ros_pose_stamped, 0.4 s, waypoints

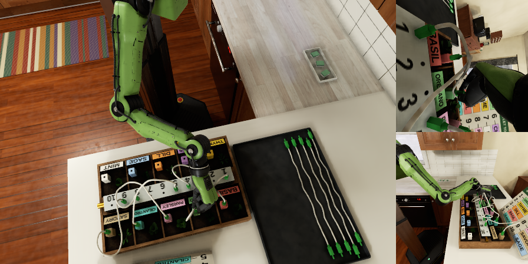R 482 -581 1042, -19 -61 -77, 95 -32 2, 0, tips 12 38 123, 15 60 126, 7 45 63, -10 43 56. Base. Camera 568 -699 1934, -21 37 -90, 89 45 -2
pose: {position: {x: 0.4817, y: -0.5808, z: 1.0419}, orientation: {x: 0.766, y: 0.546, z: -0.271, w: 0.204}}
gripper: {position: 0.0000}
thumb: {thumb_x: 0.0124, thumb_y: 0.0383, thumb_z: 0.1226}
index: {index_x: 0.0155, index_y: 0.0596, index_z: 0.1261}
middle: {middle_x: 0.0068, middle_y: 0.0449, middle_z: 0.0630}
ring: {ring_x: -0.0100, ring_y: 0.0429, ring_z: 0.0556}
base: {forward: 0.0000, left: 0.0000, turn_left: 0.000}

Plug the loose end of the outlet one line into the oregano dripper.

pose: {position: {x: 0.4751, y: -0.5838, z: 1.0247}, orientation: {x: 0.766, y: 0.548, z: -0.275, w: 0.194}}
gripper: {position: 0.0003}
thumb: {thumb_x: 0.0180, thumb_y: 0.0642, thumb_z: 0.1117}
index: {index_x: 0.0218, index_y: 0.0271, index_z: 0.1101}
middle: {middle_x: 0.0068, middle_y: 0.0451, middle_z: 0.0637}
ring: {ring_x: -0.0100, ring_y: 0.0429, ring_z: 0.0555}
